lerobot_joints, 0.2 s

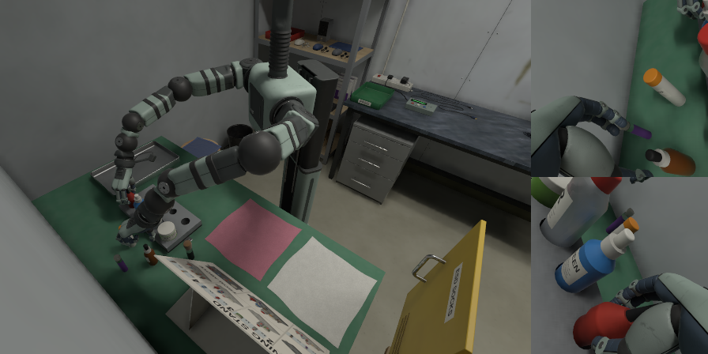R joints 86 3 76 44 40 -16 -100, 633 34 73, 2 1 -100, 50 86 1, 32, tips 13 19 104, 20 63 105, 6 63 105, -9 36 47. L joints 121 45 36 93 26 0 -56, 592 285 134, 0 1 -100, -97 26 0, 52, tips 13 -8 104, 20 -72 105, 5 -72 105, -8 -34 55. Torso joints 743. Base. Camera 435 806 801, -30 -67 -68, -93 37 4
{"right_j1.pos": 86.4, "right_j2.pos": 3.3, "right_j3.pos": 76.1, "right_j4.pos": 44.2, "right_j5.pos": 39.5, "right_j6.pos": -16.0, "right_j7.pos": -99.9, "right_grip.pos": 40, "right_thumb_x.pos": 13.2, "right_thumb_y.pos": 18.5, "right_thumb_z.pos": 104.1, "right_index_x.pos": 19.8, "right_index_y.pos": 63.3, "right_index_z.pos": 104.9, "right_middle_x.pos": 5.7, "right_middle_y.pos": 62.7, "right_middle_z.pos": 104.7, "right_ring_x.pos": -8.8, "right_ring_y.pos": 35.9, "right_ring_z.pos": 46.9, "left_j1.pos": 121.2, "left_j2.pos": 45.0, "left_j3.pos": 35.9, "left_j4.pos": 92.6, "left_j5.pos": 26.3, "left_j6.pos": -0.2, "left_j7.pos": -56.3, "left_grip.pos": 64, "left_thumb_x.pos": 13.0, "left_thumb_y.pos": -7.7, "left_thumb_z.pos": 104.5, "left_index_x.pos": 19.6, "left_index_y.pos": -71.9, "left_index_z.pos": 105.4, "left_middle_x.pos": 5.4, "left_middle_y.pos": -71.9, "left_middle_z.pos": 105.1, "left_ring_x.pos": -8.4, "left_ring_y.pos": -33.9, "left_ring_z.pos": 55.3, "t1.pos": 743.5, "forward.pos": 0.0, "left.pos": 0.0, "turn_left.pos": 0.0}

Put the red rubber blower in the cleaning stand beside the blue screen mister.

{"right_j1.pos": 85.8, "right_j2.pos": 2.8, "right_j3.pos": 75.6, "right_j4.pos": 43.1, "right_j5.pos": 39.0, "right_j6.pos": -16.4, "right_j7.pos": -100.1, "right_grip.pos": 21, "right_thumb_x.pos": 13.9, "right_thumb_y.pos": 26.4, "right_thumb_z.pos": 102.5, "right_index_x.pos": 19.0, "right_index_y.pos": 59.7, "right_index_z.pos": 104.6, "right_middle_x.pos": 5.6, "right_middle_y.pos": 59.2, "right_middle_z.pos": 103.8, "right_ring_x.pos": -8.8, "right_ring_y.pos": 35.5, "right_ring_z.pos": 47.6, "left_j1.pos": 121.2, "left_j2.pos": 44.9, "left_j3.pos": 35.9, "left_j4.pos": 92.5, "left_j5.pos": 26.2, "left_j6.pos": -0.3, "left_j7.pos": -56.3, "left_grip.pos": 64, "left_thumb_x.pos": 13.0, "left_thumb_y.pos": -7.4, "left_thumb_z.pos": 104.5, "left_index_x.pos": 19.5, "left_index_y.pos": -72.1, "left_index_z.pos": 105.4, "left_middle_x.pos": 5.3, "left_middle_y.pos": -72.1, "left_middle_z.pos": 105.1, "left_ring_x.pos": -8.3, "left_ring_y.pos": -33.7, "left_ring_z.pos": 54.7, "t1.pos": 743.5, "forward.pos": -0.1, "left.pos": 0.0, "turn_left.pos": 0.0}
